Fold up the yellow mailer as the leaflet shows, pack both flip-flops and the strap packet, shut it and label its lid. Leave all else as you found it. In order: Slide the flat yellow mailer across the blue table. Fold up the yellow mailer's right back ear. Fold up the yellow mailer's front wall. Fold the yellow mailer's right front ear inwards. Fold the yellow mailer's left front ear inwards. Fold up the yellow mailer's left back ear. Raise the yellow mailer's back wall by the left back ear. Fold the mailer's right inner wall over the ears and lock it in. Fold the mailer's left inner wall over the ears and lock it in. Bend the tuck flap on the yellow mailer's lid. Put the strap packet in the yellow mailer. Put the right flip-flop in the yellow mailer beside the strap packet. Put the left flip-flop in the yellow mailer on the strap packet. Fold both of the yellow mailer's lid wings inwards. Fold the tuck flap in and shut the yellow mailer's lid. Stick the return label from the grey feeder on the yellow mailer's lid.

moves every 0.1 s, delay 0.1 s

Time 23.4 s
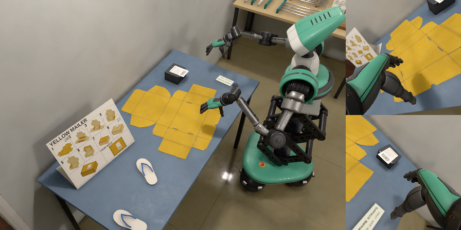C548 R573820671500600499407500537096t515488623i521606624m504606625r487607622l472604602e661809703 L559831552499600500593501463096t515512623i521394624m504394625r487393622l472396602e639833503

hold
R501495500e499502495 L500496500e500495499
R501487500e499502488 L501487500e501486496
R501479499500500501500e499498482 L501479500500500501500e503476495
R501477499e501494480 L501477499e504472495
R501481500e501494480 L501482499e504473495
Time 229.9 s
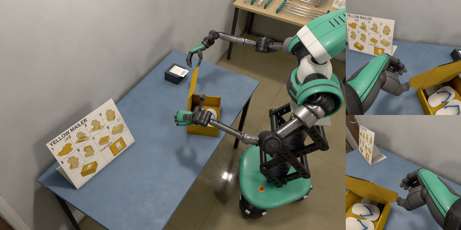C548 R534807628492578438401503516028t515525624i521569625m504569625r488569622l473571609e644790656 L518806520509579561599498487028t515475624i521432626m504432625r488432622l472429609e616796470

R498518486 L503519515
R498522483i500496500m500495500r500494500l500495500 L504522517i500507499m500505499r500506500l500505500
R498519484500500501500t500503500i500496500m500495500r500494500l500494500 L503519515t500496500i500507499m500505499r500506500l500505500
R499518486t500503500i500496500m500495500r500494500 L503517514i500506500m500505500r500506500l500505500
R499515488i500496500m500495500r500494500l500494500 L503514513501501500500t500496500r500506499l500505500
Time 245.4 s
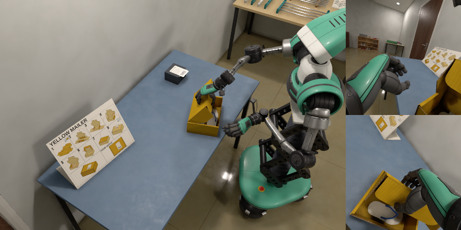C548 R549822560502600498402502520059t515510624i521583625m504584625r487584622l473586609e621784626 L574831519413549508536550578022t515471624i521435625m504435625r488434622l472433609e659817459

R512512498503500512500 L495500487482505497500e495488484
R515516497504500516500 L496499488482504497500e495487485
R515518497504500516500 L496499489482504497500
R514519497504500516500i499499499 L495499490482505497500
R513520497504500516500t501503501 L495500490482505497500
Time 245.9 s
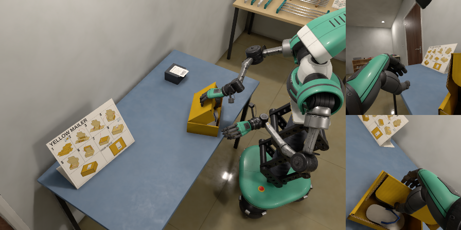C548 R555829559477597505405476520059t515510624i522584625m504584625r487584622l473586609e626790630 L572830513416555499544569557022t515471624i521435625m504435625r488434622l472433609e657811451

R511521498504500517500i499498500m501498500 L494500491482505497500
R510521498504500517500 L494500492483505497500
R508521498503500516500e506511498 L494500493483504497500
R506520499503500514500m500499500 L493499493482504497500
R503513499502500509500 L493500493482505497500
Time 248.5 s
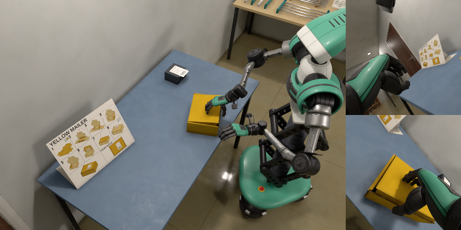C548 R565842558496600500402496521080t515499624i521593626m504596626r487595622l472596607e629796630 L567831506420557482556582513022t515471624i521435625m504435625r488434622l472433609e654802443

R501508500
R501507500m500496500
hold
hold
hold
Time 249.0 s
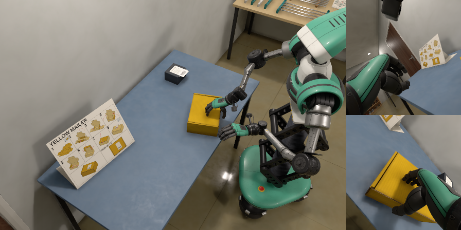C548 R565846558496600500402496521079t515499624i521594626m504593625r487595622l472596607e629797629 L568831506420557482556582513022t515471624i521435625m504435625r488434622l472433609e654802443

R500486500t500507500i500496499m500493500r500495500l500495502e496493502
R500471502500500500500t500513500i500490499m500488500r500490500l500490503e494488504
R499465510501501505500t500513500i500489500m500488500r500489500l500489502e497488512
R501471521502501510500t500512500i500487500m500488500r500489500l500489501e503491520
R502481532504502514500t500511500i500487500m500488500r500488500l500489500e511494529
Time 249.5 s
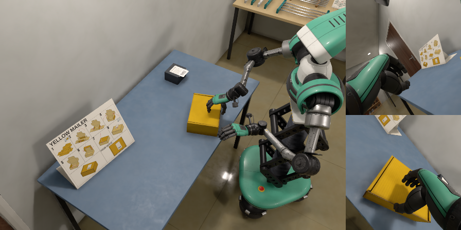C548 R565835560491600501403491522055t515512624i521584625m504580625r487584622l473585609e629792635 L567831506420557482556582513022t515471624i521435625m504435625r488434622l472433609e654802443

R504489540504502516500t500510500i500488500m500489500r500488500l500489500e518496534
R505495544505502518500t500509500i500493500m500495500r500493500l500491500e523497536
R505498545505502518500t500502500i500496500m500497500r500494500l500496500e526497535
R505498547505503518500t500502500i500497500l500497500e528496534
R505499549505503517500i500499500e530494533
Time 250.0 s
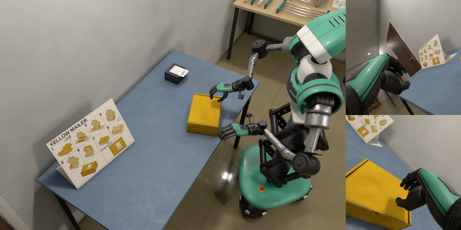C548 R565830583461592510411460523030t515524624i521569625m504568625r487570622l473571610e641790653 L567830506420557482556582513022t515471624i521435625m504435625r488434622l472433609e654802443

R504500550505503517500t500508498i500496499m500498499e531493530
R503500552505504516500t499500500i499500500m499500500e531492527
R503501553504504514500t500505499i500497500m500498500e530491524
R501501552504504512500t500498501i500501501m500500501e529489522
R499501552504505510500t500503500i500499500m500499500e525489517
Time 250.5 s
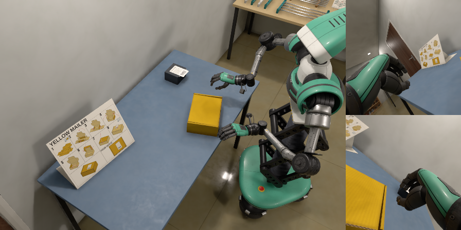C548 R566829610438576520428435524023t515528623i521566625m504566625r487568622l473570609e657785668 L568831506420557482556582513022t515471624i521435625m504435625r488434622l472433609e654802443

R498501552503506508500t500498501i500501500m500501500e521489513
R497503552503508506500e517492510
R495504552503509505500e512493507
R493506552502511504500
R492506551502512504500
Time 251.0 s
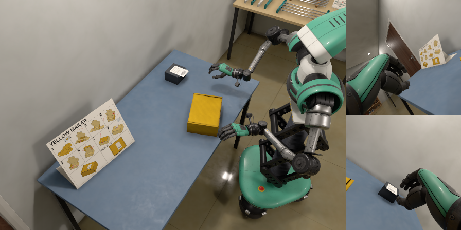C548 R563830642432565534442424530026t515527624i521567625m504567625r487568622l473570609e665781673 L568830506420557482556582513022t515471624i521435625m504435625r488434622l472433609e654802443

R492507550502513503500
R491507550502513503500
R490508547501513502500e493502497
R491508541501512501500
R494504524500508500500
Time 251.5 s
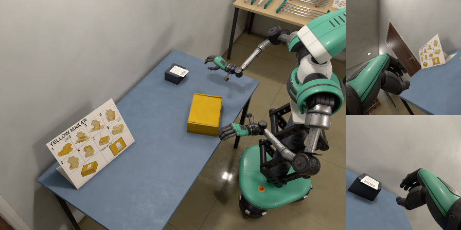C548 R559834666438562549452421539026t515527624i521567625m504567625r487568622l473570609e663782672 L568831506420557482556582513022t515471624i521435625m504435625r488434622l472433609e654802443

R498501508500503500500
hold
hold
hold
hold
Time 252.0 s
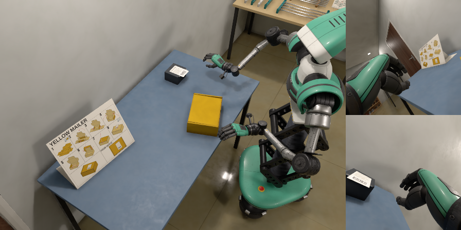C548 R558835670441561552454421541026t515527624i521567625m504567625r487568622l473570609e663783671 L568831506420557482556582513022t515471624i521435625m504435625r488434622l472433609e654802443

B500500505
B500500519
B499500537
B499499549
B499499549
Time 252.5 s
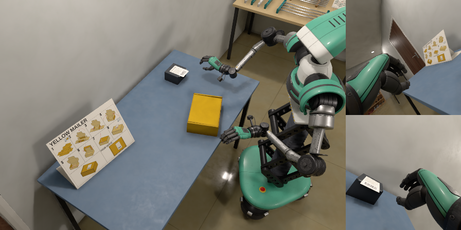C548 R548835658436561546451421536026t515527624i521567625m504567625r487568622l473570609e652783669 L572831495422557474554582518022t515471624i521435625m504435625r488434622l472433609e665802441

B500500538
B500500519
hold
hold
hold
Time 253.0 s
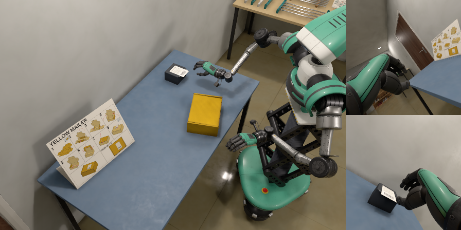C548 R541835648433561542448421533026t515527624i521567625m504567625r487568622l473570609e644783666 L577831488424557469553582522022t515471624i521435625m504435625r488434622l472433609e672802440

hold
hold
R495518504503500505500
R489535508506500510500
R484538510507500510500
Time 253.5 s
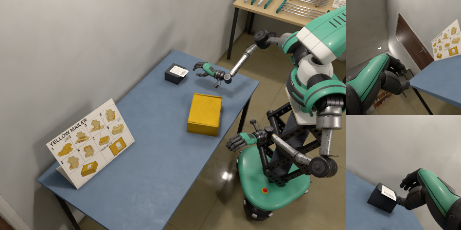C548 R538844650428553545455415528026t515526624i521567625m504567625r487568622l473570609e641788662 L577831488424557469553582522022t515471624i521435625m504435625r488434622l472433609e672802440

R481529512505500508500
R480519514503500504500
R480510514
R480504513500500501500
R482502511
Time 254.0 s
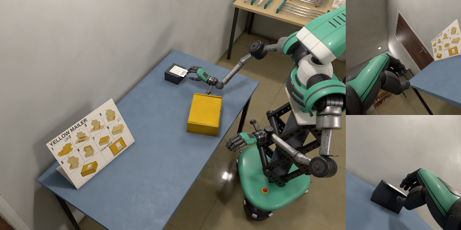C548 R528851657425547547460412525026t515526624i521567625m504567625r487568622l473570609e635796651 L577831488424557469553582522022t515471624i521435625m504435625r488434622l472433609e672802440

R485500510500500500500
R488499508
R493500504
hold
hold
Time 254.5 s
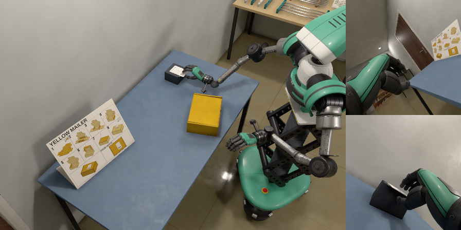C548 R523851660425547547461412525026t515526624i521567625m504567625r487568622l473570609e632797647 L577831488424557469553582522022t515471624i521435625m504435625r488434622l472433609e672802440

hold
Rt500505500i500495500m500495500r500494500l500495500
hold
Rt500505500i500495500m500495500r500494500l500495500
Rt500505500i500495500m500495500r500494500l500494500
Rt500505500i500495500m500495500r500494500l500494500
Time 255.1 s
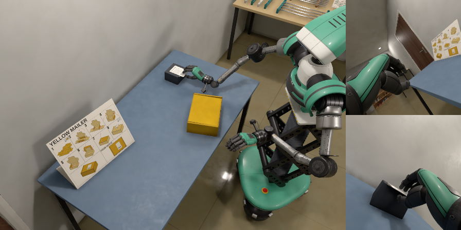C548 R523851660425547547460412525014t515532625i521561625m504561625r487561622l473563610e632797647 L577831488424557469553582522022t515471624i521435625m504435625r488434622l472433609e672802440

Rt500505500i500495500m500495500r500494499l500494500
Rt500505500i500495500m500495500r500494499l500494500
Rt500505500i500495500m500495500r500494500l500494500
Rt500505500i500494500m500495500
Rt500502499i500498499m500499499r501496500l500496499
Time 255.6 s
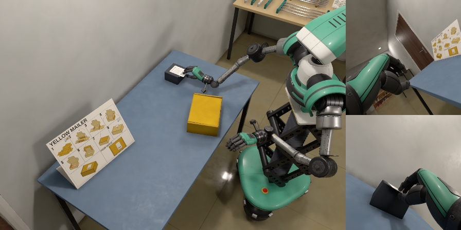C548 R523851660425547547461412525001t515538625i521554626m504554626r487552622l473554610e632797647 L577831488424557469553582522022t515471624i521435625m504435625r488434622l472433609e672802440

Rt500508497i500496498m500498498r501498499
Rt501515494i499494497m500497498r501497499l500498500
Rt501518493i499492496m500496498
Rr500496498
Ri500491497m501495498
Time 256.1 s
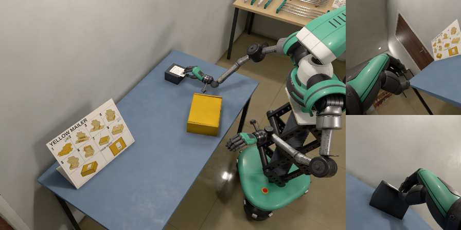C548 R523851660425547547461411525000t515541624i521553625m504554625r487552622l473551609e632797647 L577831488424557469553582522022t515471624i521435625m504435625r488434622l472433609e672802440

Rt502515494r501495498
hold
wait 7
R501498499
R503491498e501491510
R505485496
